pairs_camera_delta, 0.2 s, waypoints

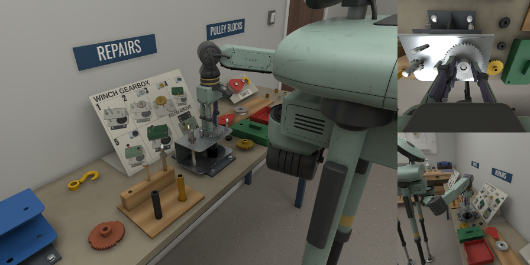R 45 -30 909, 6 88 47, 66 -38 65, 33. Base. Camera 536, -5 -88 -47

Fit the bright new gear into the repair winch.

position x=+0 y=-3 z=-1 rotation rx=+0.1 ry=+0.0 rz=-0.1 grip=+6
